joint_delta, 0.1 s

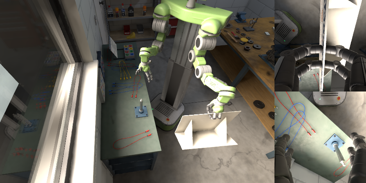R joints -14 -52 95 75 105 165 29, 366 -128 292, 0 0 -100, 0 100 0, 126, tips 18 -74 147, 18 74 147, -18 74 147, -18 -74 147. L joints 46 -18 90 45 111 158 -69, 365 492 310, 1 1 -100, 70 72 1, 0, tips 18 13 130, 18 -2 129, -18 -2 129, -18 13 130. Torso joints 826. Base. Camera 1118 451 1250, -47 -42 -78, -65 76 -1

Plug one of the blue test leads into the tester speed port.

R500501499500500500500500 L500500500502501499500500t500490495i500518484m500518484r500483491 B499496510
